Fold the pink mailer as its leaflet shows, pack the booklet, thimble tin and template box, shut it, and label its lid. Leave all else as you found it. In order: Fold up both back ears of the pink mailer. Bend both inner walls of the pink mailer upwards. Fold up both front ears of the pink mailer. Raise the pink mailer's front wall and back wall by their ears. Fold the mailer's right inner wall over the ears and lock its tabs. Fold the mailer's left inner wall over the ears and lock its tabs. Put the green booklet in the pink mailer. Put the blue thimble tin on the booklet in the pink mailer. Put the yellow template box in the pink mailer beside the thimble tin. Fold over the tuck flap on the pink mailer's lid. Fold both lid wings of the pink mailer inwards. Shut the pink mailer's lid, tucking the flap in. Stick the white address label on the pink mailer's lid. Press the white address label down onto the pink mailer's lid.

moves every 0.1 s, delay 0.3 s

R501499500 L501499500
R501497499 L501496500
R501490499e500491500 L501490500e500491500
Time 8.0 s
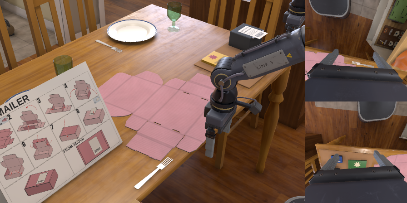C536 R631691606500600500449500414110e690589579 L543697469500600501450501414110e600592444

R501483499e499483501 L501483499e499483500
R500483500e498481501 L501483499e498481501
R501489500e498487501 L501489499e498488501
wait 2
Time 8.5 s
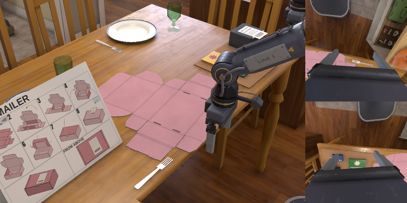C536 R631685606500600500449500414110e690583579 L543691469500600501450501414110e601586444

L500499500
hold
hold
B503501499
B513504496
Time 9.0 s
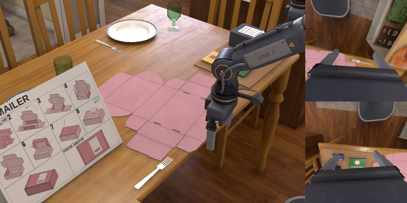C536 R631685606500600500449500414110e690582579 L543690469500600501450501414110e600585444

B528508492
B542511489
B551513487
B555514485
B552514485
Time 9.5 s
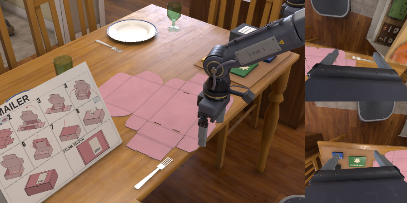C536 R623684610500600500448500415110e681582582 L532690475500600501448501415110e589585448

B545512488
B533509491
L503498499 B517505495
hold
hold
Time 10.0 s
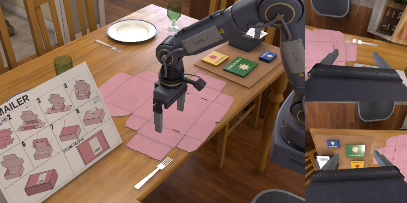C536 R603685620500600500444500417110e660582588 L506690489501600500444501417110e562585460

hold
hold
hold
hold
hold
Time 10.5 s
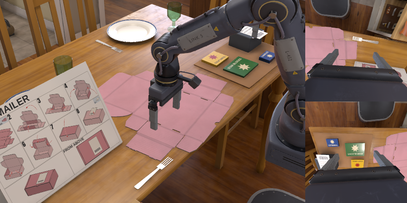C536 R603684620500600500443500418110e660582589 L505690490500600501444501417110e561585460

R488504496500500500496 L496505511500500500494
R473509492499500501489 L491511523501499500483
R460514489499499501500 L485517535502499499500
R453517487499499501488 L483519540502499499472
R449518485499499501500 L483521544502499499500
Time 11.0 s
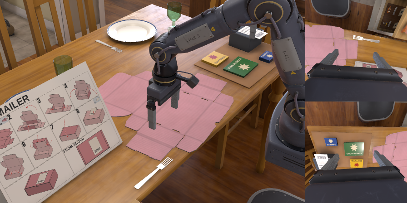C536 R597686618500600499444499417103e655583591 L503692495501600501444501417110e557587463

R449517485499499501493 L483521544502499499477
R449517484499499501500 L482521544502499499500
R450518485499499502493 L482521543502499500492
R450518485499499502500 L483522539502499500500
R449518485499499502492 L484524535502499500496
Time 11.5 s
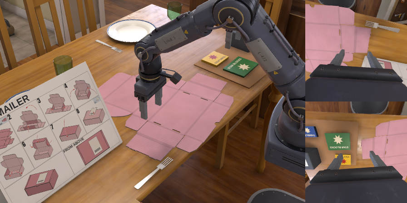C536 R570696611499600497445497416084e632591597 L493704517503600504446505416072e542598478

R450517485499499501500 L485527525501499500500
R449518485499499501494 L486531518501499500500
R451519487499499502500 L487534508
R456520489499500502497 L489534502
R464523493499500501500 L492530500
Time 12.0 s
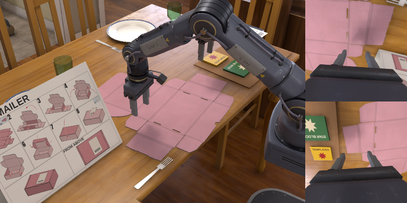C536 R543706603498600495447494416064e609604597 L484718534504600506447507415060e532613491

R473528498 L496525500
R483533505500499501500 L499518500
R491536509 L500512500
R496535509500500501500 L501506500
R497529506 L501506500
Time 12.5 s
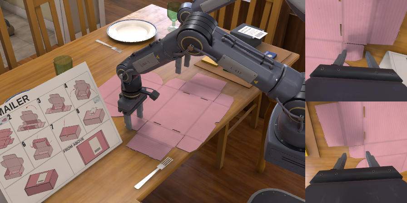C536 R524720601497600493447493415061e593621595 L480734535504600507448508415060e526624495

R498522503
R500514501
R500507500
R501506500
hold
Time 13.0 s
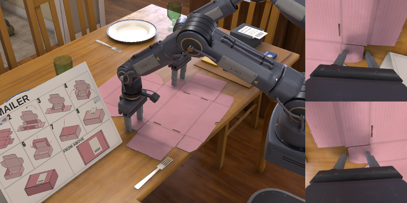C536 R523734603496600493447492415060e589631597 L480734535503600505448506415059e526625496

hold
R496505495 L504504506
R492503491 L506503512
R492501490 L506501512
R495499493 L505498510
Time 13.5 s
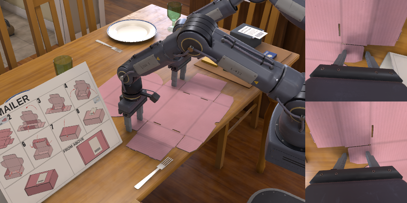C536 R523734603497600495447494415062e588632596 L480734535503600505448506415061e526625496

R498494494 L504494506
R497488494 L505488506
R498484493 L506484506
R498484492 L506484507
R498490492 L506490506
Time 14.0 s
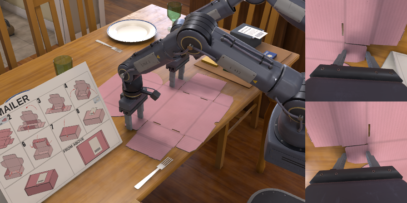C536 R521733602497600495447494415062e588631595 L481733537503600505448506415061e527624497

hold
hold
hold
R502502500 L501502499
R505505505 L498506495
R505511505 L498512494
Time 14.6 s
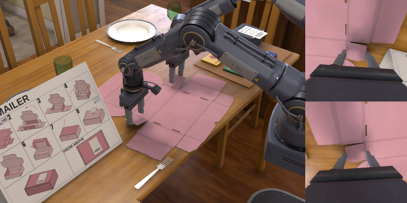C536 R521729601497600495447494415062e589629594 L481728537503600505448506415061e528621496

R503514503 L499515497
R500511497 L503510502
R497502494498500501500 L505501506502500499500
R496490492493500505500 L506490507507500496500
R497480492488500508500 L505481507512500492500
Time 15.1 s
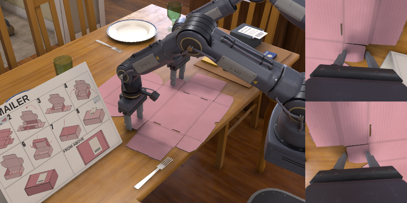C536 R522734603496600494447493415061e589632596 L480734536504600506448508415060e526625496

R494473487484500510500 L509474512516500490500
R491472482482500511500 L512472517518500489500
R487474476483499511500 L516475523517501490500
R485480473486499509500 L518481526513501492500
R487485476490500506500 L516485523510500494500
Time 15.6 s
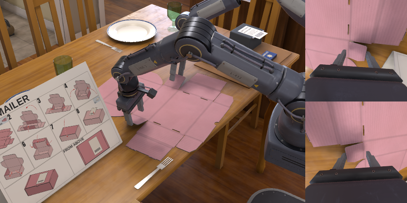C536 R519724600484595474449470419061e596629605 L482724539516595526450531419060e524623485

R489490479492500504500 L514489520508500495500
R489495479493500504500 L513495519507500496500
R489500482494500504500 L512500519506500496500
R491506483493500505500 L512505517507500495500
R492509486492500505500 L510509514508500495500
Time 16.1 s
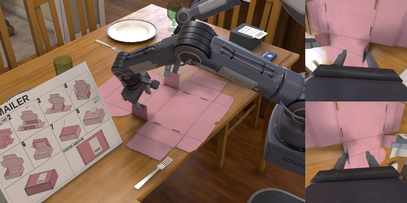C536 R512718587474587458454450426061e597631607 L490718551526587542454550426060e524624482

R493510486493500505500 L509510513507500496500
R493510487494500504500 L509510513506500496500
R496510490495500503500 L508510509505500497500
R497511494 L505512505
R499509496499500501500 L503510503
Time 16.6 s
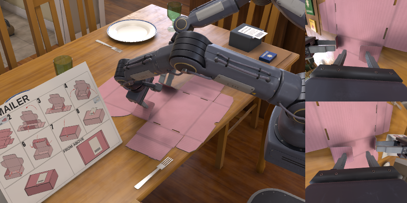C536 R507722580468579448459439433061e596639609 L495722559533579552459562433060e521632482

R500507498 L502506502501500500500
L502502501
hold
hold
hold
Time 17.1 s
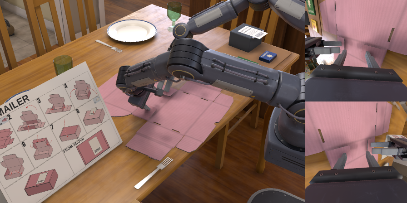C536 R506726578467577446460436434060e595643609 L496726561533577555459564435059e519635482

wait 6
R502499500e502503503 L502500499500500500500
R507490502502500499500 L502491494497500501500
R514479506505500497500 L502479486494500503500
R523467509509500495500 L503467476492500506500
R530465511511500493500 L503465469490500507500
R536472514512500492500 L503472462488500508500
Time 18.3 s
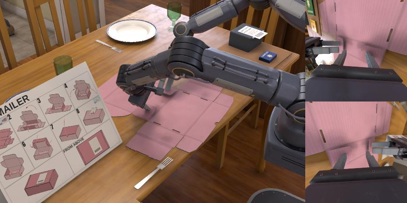C536 R509722579468579448458439432061e597638610 L496722558532580551458560432060e521630481

R541484517513500492500 L503484456486500508500
R547495519514500491500 L504494449486500508500
R550502521514500491500 L504502446486500508500
R549510523513500491500 L501509447487500508500
R545515525512500492500 L498515451488500507500
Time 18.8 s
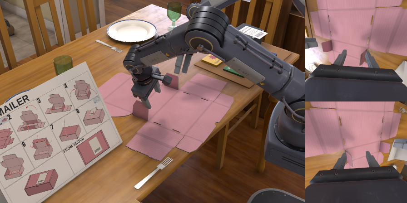C536 R528711587480593468451462421061e606614605 L497711537519593532451538421060e532609476

R539523526510500494500 L494523454489500506500
R534528527509500495500 L491528457491501505500
R528527524507500495500 L492526465493501504500
R521521518505499496500 L493521474495500503500
R515515513 L495515482497500502500
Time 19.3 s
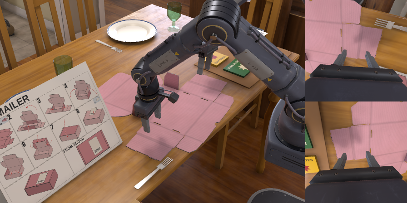C536 R551721601492599488448486416061e611607603 L495721511508599512448515416060e535605473

R508509507502500499500 L497508490498500502500
R504504503 L500503495
hold
R501499500
hold
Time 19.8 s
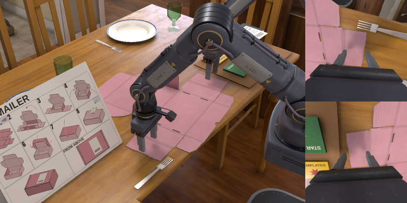C536 R557728607496600494448492415061e609610604 L493728502504600507448508415060e532608473

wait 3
R501499500 L501498501
hold
L501499500
R501499499
hold
R501504499 L502504500
R502513498 L503514499
R502518497 L503519499
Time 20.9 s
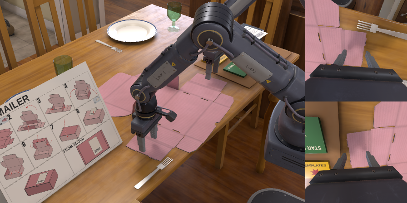C536 R557728607496600494448492415061e610609604 L493728503504600507448508415060e532608473

R501516497 L501516500
R499509496 L502508503
R496503493 L505504507
R495502491 L506503509
R496500492498500501500 L506501508
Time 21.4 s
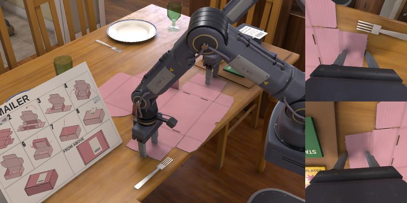C536 R557734606496600494448493415061e606613604 L493734503504600506448507415060e530612475

R498497495 L505497506
R498492495 L505493506
R498487493 L505488506
R497484492 L505485507
R496485492 L506485508
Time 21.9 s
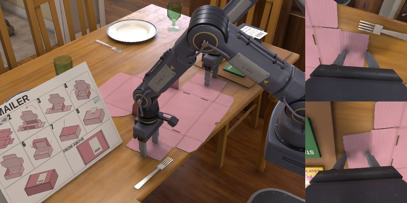C536 R556734605497600495447494415062e606612603 L494734504503600505448506415061e531611477

R496487492 L506487508
R496490493 L506490508
R497495494
hold
hold
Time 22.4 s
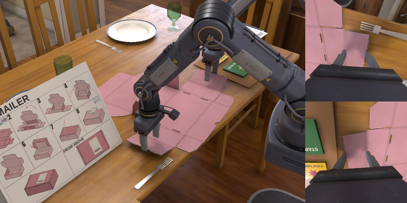C536 R556727604497600495447494415062e608608601 L495727505503600505448506415061e534606476

R502506502 L500507498
R505513507e502511513 L496514493
R505519507 L497518493
R503518503 L499517497
R500510497 L503510502
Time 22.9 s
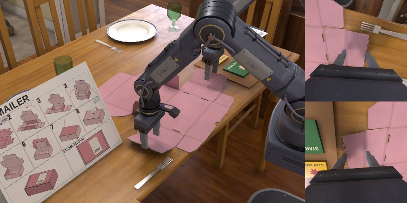C536 R556728604497600494447493415061e608610603 L494728504503600506448507415060e532608475

R498501493498500502500 L505501506502500499500
R497489492493500505500 L505490507507500496500
R496479492488500508485 L506480508512500492485
R493475488484500510500 L509475512516500490500
R491476484482500511461 L512477516518501489462
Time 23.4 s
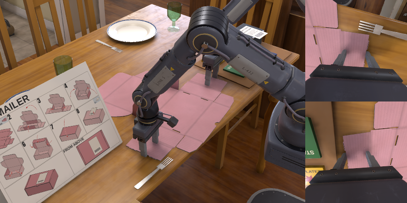C536 R557734605495600491448490415062e609613607 L494734504505600508448509415061e530611473

R489481482484500510500 L513482518516501489500
R490488482488499508460 L512489518513501491460
R497494495493500505464 L504494506508500496460
R502497501497500502472 L501497499504500498460
R502499501 L501499498501500499460
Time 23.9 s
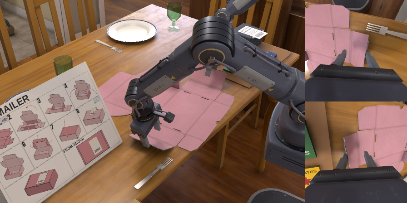C536 R554723600480593468451463421036e622614617 L497723508520593531451537421060e530612459

R501500499499500501500 L501500500501500499467
hold
hold
L499499496499500501500
R502498503 L499498497
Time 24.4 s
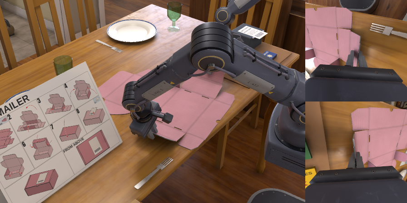C536 R553722599477590464452457423002e624615619 L497722509523590537453543423004e530613457

R502493503 L499494497
R501487502 L499488498498500502500
R500481499502500499500 L501481500497500502500e509488501
R499477496503500498500 L503476504496500503500
R496475491505500497500 L506474508495500503500
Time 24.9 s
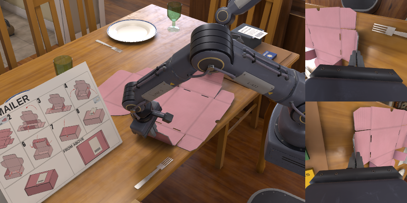C536 R553720599477590463453456424002e625614619 L497721509523590538453544424002e531612457

R493476487506500496500 L509475513495500504500
R490479483507500496500 L511479517494500504500
R490483482507500496500 L511483518493501505500
R490486483507500496500 L511486517494501505500
R493491486506500496523 L510490513495500504523
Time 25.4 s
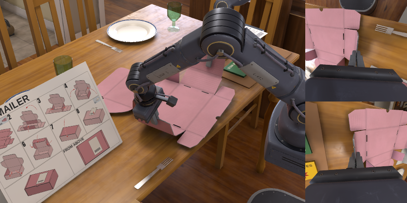C536 R551709595481594470451465420002e623605609 L500709513518594530451535420002e538602462

R496495491 L506495508497500502500
hold
hold
hold
R501499500500500500500
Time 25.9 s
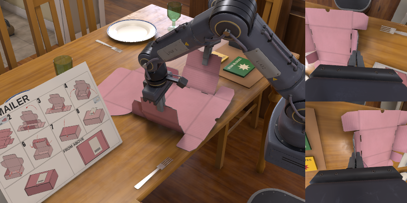C536 R547704589487597480449476418006e618601601 L504704520512597520449523417004e542598468

R502498501500500500505 L501498498500500500505
R507493509 L496492490
R512487518500500500505 L490487482500500500505
R515485522502500499500 L487485478499500501500
R514488519503500498505 L489488479497500502505
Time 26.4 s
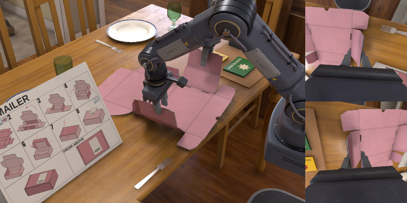C536 R547704589487597479449476418030e619600602 L504704519513597520449524417030e543597467

R512493510503500498500 L496492485497500502500
R511497499503500498505 L506497492497500502506
R515500486 L520500494497500502500
R522502476503500499510 L533502491497500502509
R530504466504500498500 L544503488497500502500
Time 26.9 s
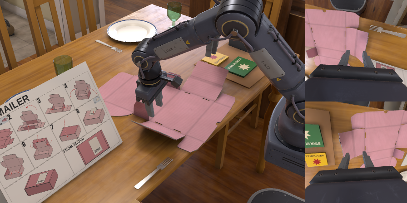C536 R554698597489598483448480417045e625597601 L499698510510598517448520417046e546595463

R535507459504500497505 L552506486496500502505
R530516464504500497500 L546516489496500502500
R521527473503500498500 L534527494497500502500
R509541484502499498500e470512498 L519541501498501501500
R500548493e460521501 L507548504498500501500
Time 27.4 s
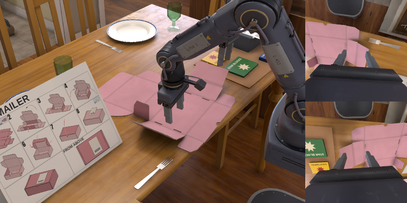C536 R567701582493599489447487416060e628590593 L519701504507599511448513416060e557587461

R497545496501500499500e461523500 L502545505
R498535497 L502535504
R499523498 L502523502
R500514499501500500500 L502514501
R500506499 L501505501
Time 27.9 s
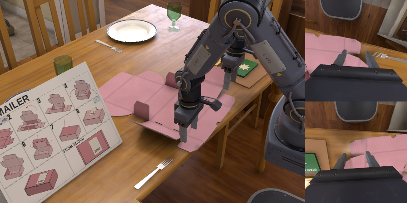C536 R570723576496600492447492415060e611599592 L526723505505600507448509415060e543596472

hold
hold
hold
R503508499 L503508502499501500500
R504517498 L506517504
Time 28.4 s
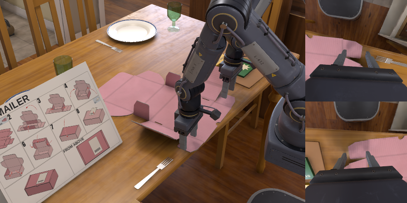C536 R569728575496600493447492415060e607601590 L526728505504600507448509415060e541598475

R503518498 L505518504
R500513497 L503512503
R498505494 L504505504500500501500
R496503491 L506503507
R496501490 L507502508
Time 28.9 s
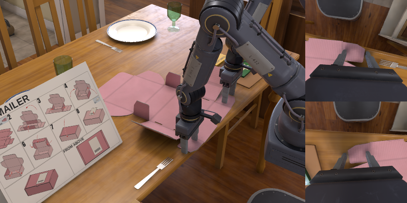C536 R570734574496600494447493415061e602604589 L527734507504600506447507415060e538602481

R497499493 L505499506
R498494494 L504494504
R498488494 L505489505
R497484493 L505485505
R496485493498500502500 L505485506
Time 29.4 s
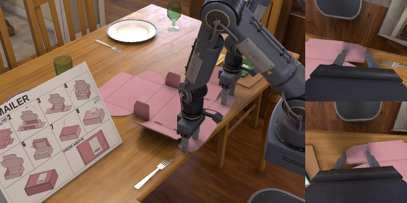C536 R569734573497600495447495415062e602604587 L528734508503600504447505415062e539601483

R496490494
L504497505
hold
hold
hold
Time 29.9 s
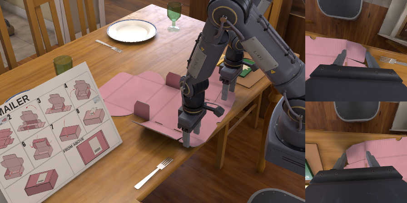C536 R569728572497600495447494416062e605601587 L529729509503600505447506415062e542598481

R501502501 L500502498
R504506505 L497506494
R504512506 L497512494
R502515503 L499515497
R499511497499500501500 L502511502
R497502493498500501500 L505502506502500499500
